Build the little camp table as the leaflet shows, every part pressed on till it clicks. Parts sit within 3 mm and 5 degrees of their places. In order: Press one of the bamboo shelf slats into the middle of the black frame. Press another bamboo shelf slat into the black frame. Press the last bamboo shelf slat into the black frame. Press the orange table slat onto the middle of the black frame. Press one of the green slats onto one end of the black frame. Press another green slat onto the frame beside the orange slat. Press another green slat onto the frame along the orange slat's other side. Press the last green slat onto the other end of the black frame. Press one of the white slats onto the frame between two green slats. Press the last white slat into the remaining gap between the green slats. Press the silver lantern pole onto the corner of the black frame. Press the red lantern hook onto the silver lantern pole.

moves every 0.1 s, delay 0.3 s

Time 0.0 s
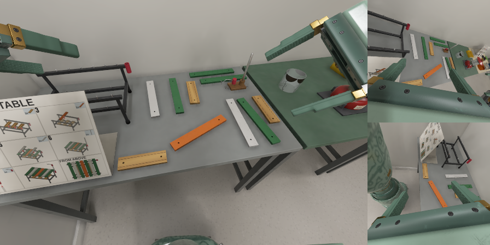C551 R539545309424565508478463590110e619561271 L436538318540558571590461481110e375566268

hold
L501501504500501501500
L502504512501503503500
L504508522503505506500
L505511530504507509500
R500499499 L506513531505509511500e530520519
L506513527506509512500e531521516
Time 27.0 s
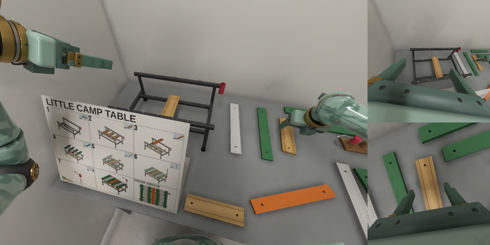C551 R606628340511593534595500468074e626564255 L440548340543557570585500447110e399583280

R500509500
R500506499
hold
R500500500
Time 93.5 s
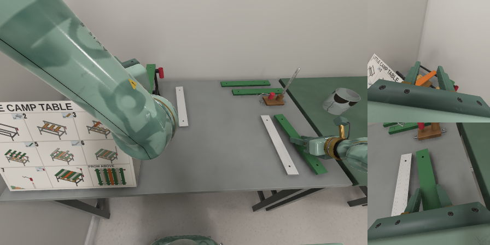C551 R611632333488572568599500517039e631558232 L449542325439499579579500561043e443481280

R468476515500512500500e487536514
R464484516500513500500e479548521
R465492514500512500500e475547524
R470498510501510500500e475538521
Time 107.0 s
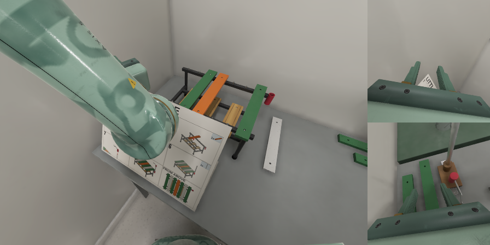C551 R691621294560572465449500414058e629554253 L449542325439500579579500561043e443481280

R500499500
hold
R500501500
R502510501500499500500
R504519501
R503521501
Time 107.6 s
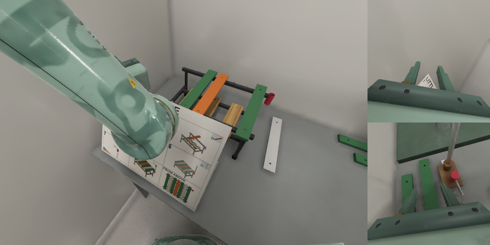C551 R691622294560572465449500414058e629555254 L449542325439500579579500561043e443481280

R501518501
R500513500
R500508500
R499504500
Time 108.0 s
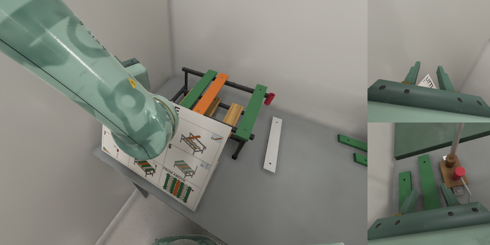C551 R692630295560572465450500413058e626560257 L449542325439500579579500561043e443481280

hold
hold
R500499499500499500460
R500499500500500500460
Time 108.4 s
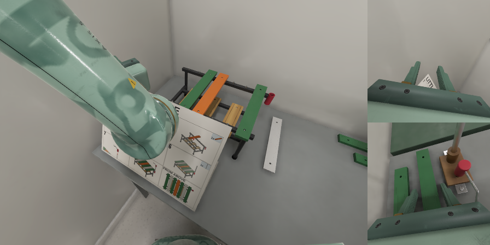C551 R692634295560572465450500413058e625562258 L449542325439500579579500561043e443481280

R500500500500500500460
R500500500500500500490
R500500499500500500490
R500500499500500500490
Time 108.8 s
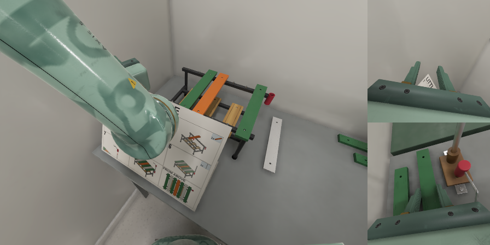C551 R692633295560572465450500413039e625562258 L449542325439499579579500561043e443481280

hold
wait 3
R500492500
R499484501
R494482505500498500500
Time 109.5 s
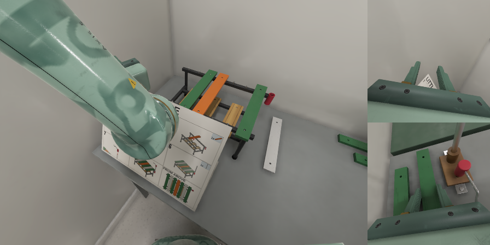C551 R692633295560572465450500413039e625562258 L449542325439500579579500561043e443481280

R488484512500494500500
R479482521500490500500
R471479527500487500500
R464477529500486500500
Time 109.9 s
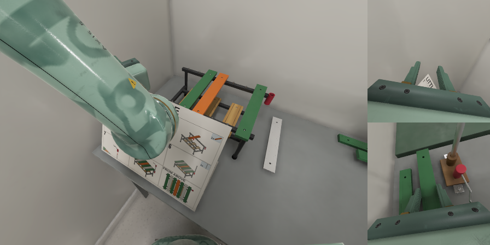C551 R690628297561572467453500412039e627558256 L449542325439499579579500561043e443481280

R460477529500485500500
R458477527500484500500
R456478526500484500500
R455479523500485500500
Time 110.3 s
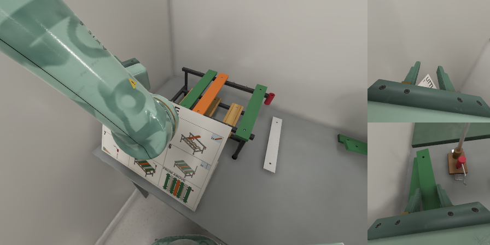C551 R677619309567572480471500404039e629554253 L449542325439499579579500561043e443481280

R454479522500484500500
R453480522500484500500
R452481521500485500500
R451482519500485500500
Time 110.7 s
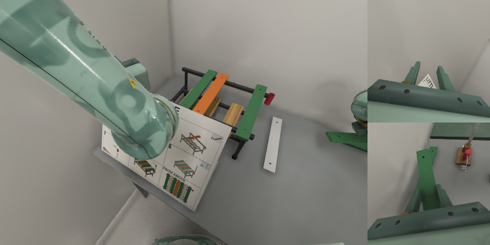C551 R657609320570572497495500400039e630551252 L449542325439499579579500561043e443481280

R451482518500485500500
R450482517500485500500
R450483516500486500500
R449484516500486500500
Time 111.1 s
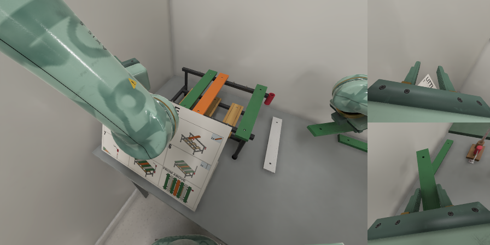C551 R636601329568572513519500402039e629552256 L449542325439499579579500561043e443481280

R449486515500486500500
R449486514500486500500
R447486514500486500500e483504527
R447488513500486500500
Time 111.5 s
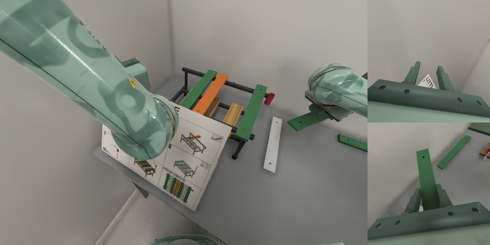C551 R613594337564572528540500408039e625556264 L449542325439500579579500561043e443481280

R447488513500486500500
R447489512500487500500e478493529
R447491511500488500500e478484530
R446492511500488500500e476483529
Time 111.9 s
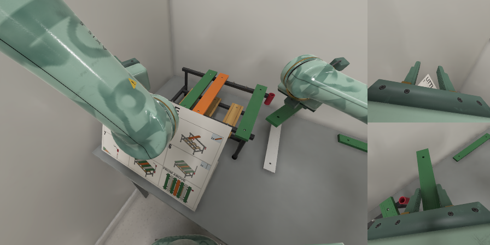C551 R590588343556572541559500419039e617558275 L449542325439500579579500561043e443481280

R445493511500487501500e472487528
R446493511500488501500
R447495510500489500500
R450497510500489500500
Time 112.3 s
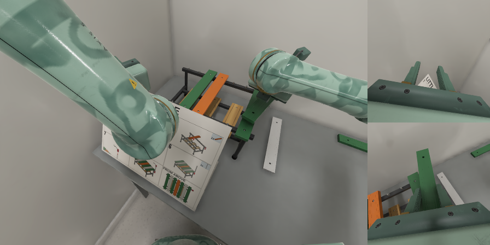C551 R563584349546572552575500434039e603552292 L449542325439500579579500561043e444481280

R456499508500491501500
R467502506501493501500
R476504504501495500500
R487506502500497500500
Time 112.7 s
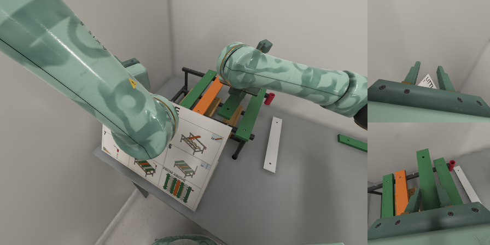C551 R543583354539572558584499445039e592552299 L449542325439500579579500561043e444481280

R495508501
R499507500
R500505500
hold
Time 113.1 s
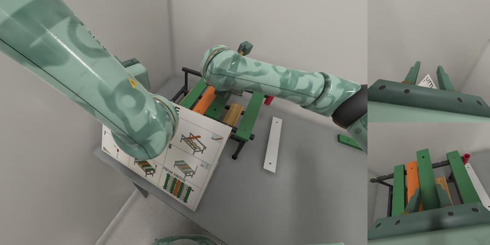C551 R534585355535572560587500451039e584554303 L449542325439500579579500561043e444481280

R500500499
hold
hold
R500503499
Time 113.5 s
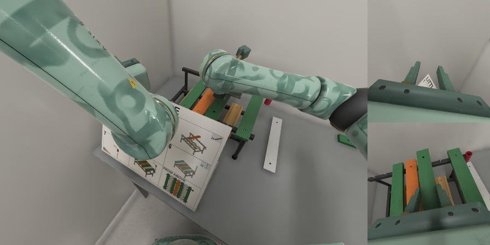C551 R534587355535572560587500451039e584556302 L449542325439500579579500561043e443481280

R499506499
R499507499
R499506499
R500505499
R500505499
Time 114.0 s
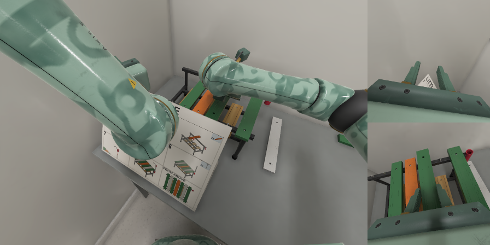C551 R534590355535572560587500450039e584558302 L449542325439500579579500561043e443481280

R500507499
R500509499
R499512499
R500511499
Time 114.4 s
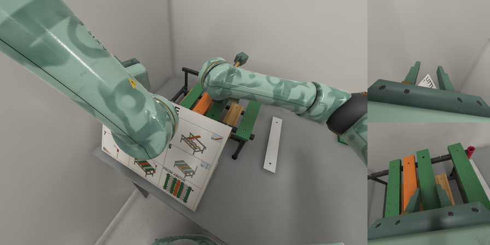C551 R534592355535572560587500450039e584559302 L449542325439500579579500561043e443481280

R500514499499500500500
R500518499
hold
R500517499496500501500
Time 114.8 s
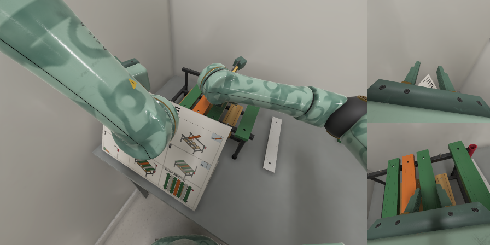C551 R534594356535570562587500450039e584561302 L449542325439499579579500561043e444481280

hold
hold
R500510499
R500504499e500503499
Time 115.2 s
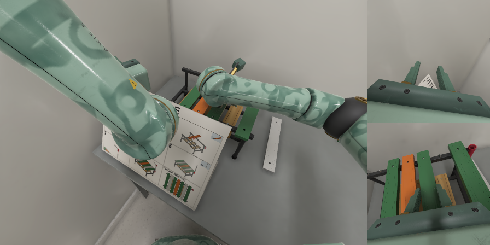C551 R534595356536569563587500450039e584561302 L449542326439499579579500561043e444481281

R500501499
R500498499
R500497499
hold
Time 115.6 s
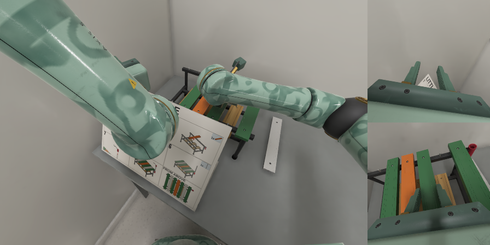C551 R534594355536570561587499450039e583561301 L449542325439500579579500561043e443481280

hold
R500498499
R500500498500500500510
R500500498500500500504
R499500499
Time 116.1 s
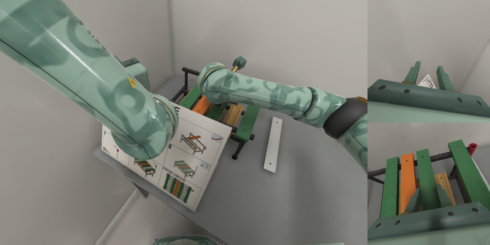C551 R534594355535571560587499450039e584561301 L449542325439500579579500561043e443480279

R499496500
R500491499
R500488499
R501487499500500500519
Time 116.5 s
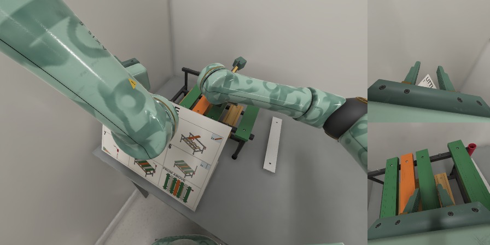C551 R534594355535571561587499450043e583561301 L449542325439499579579500561043e443481280

R507489498499502500500
R517493496499504500500
R530495494500507501500
R541496493500510501500
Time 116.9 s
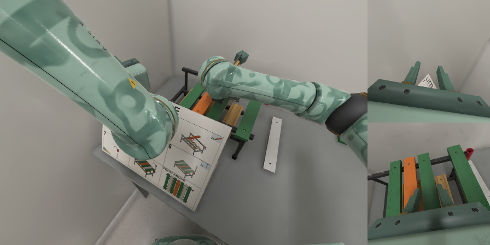C551 R534590355535571561587499450044e584558302 L449542325439499579579500561043e443481280

R548498492499512500500
R551499491499512500500
R552500491499513500500
R551501490499513501500e527498479
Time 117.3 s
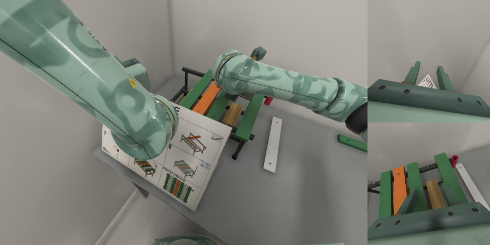C551 R546587353540572556581500442062e592555299 L449542325439499579579500561043e443481280

R552502491500513500500
R552503491500514500500
R551503490500514500500
R551504490500514500500
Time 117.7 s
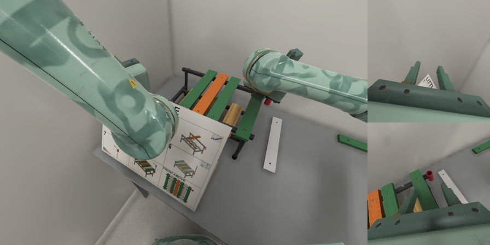C551 R569587349550573546569500427062e606552290 L449542325439499579579500561043e443481280

R551505489500515500500
R550505489500515500500
R551506489500515500500
R550507488500516500500
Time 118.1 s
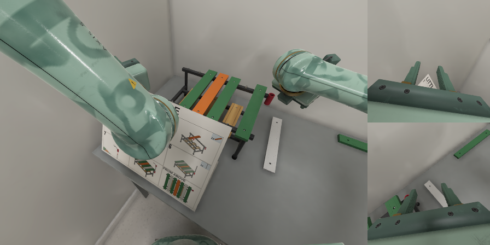C551 R592589345558573535552500414062e616551279 L449542325439500579579500561043e443481280

R549506487500516499500
R549507486500517499500
R549507485500517499500
R548506485500517499500
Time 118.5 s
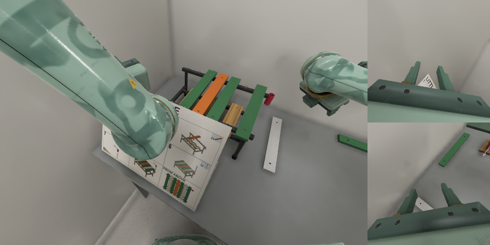C551 R615592340565574520530500405062e623550270 L449542325439500579579500561043e443481280

R547506484500517499500
R545506484500516499500
R539505485500513500500
R532504487501510500500
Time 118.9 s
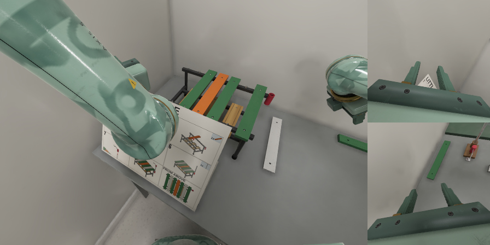C551 R640596332569572500501499400062e626549264 L449542325439500579579500561043e443481280

R524503491501507499500
R517501494500505499500
R509500497
hold
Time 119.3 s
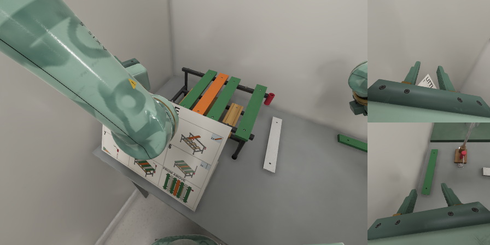C551 R655598327568572488483500401062e627549262 L449542325439500579579500561043e443481280

hold
hold
R499502500 L500502500e508498494
R500509500e500511500 L500509500e524496483
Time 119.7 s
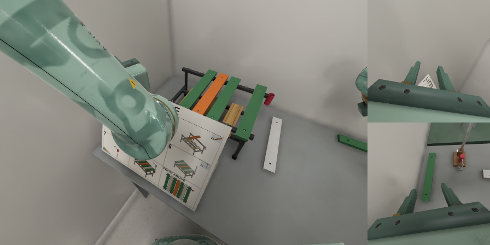C551 R660598325568572485479500402062e627549261 L449542325439500579579500561043e443481280

R500517500e501522501 L501517501e535501476
R500523500499500500500e501527501 L501523501499500500500e538509475
R500527500e501528501 L500527501e539515477
R500523500e502524500 L500523499e529517483
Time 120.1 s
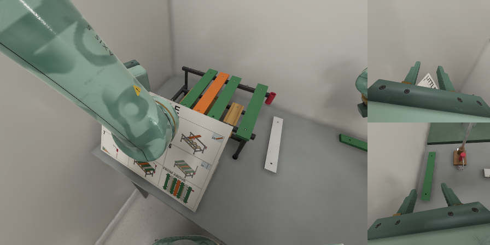C551 R660599324568572485479500402062e627548261 L449542325439499579579500561043e449477275

R500518499e502521500 L500519498e510517494
R500518499e503521500 L499520498e496519507
R500517500e503520499 L499517499e488518512
R500510500501500500500e503517498 L500510499501500500500e486513507
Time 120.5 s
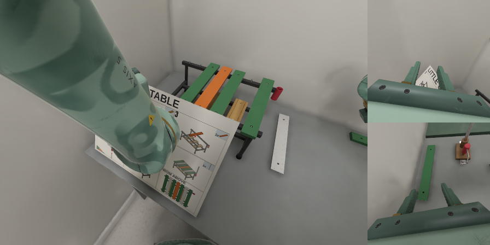C551 R660601320568572484479499402062e628551257 L449544321439500579579501561043e465474262

Re502509498 L500502498e492506502
hold
hold
R499501499
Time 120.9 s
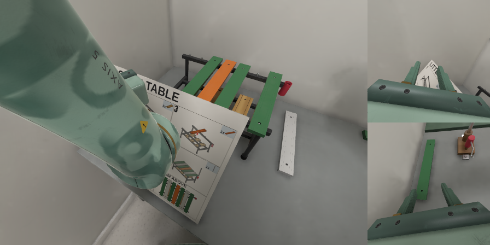C551 R660598315568572485479500402062e629550251 L449541316439500579579501561043e461472260

hold
R502499499500501500500 L499498499500499500500
R510498500500504500500 L498492497500496500500e491497501
R520497500500506500500 L496486496500493500500e484495503
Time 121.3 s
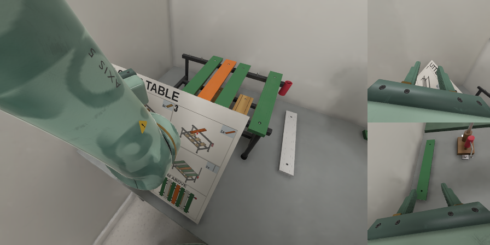C551 R660598315568572485479500402062e630551251 L449541316439499579579500561043e461473260

R531494499500509499500 L493481499500491500500e479494502
R540492495500512499500 L491483502500492500500e479497505
R543495489500513499500 L491499508500495500500e485506517
R541499485500513499500 L493513511501500500500e492513524
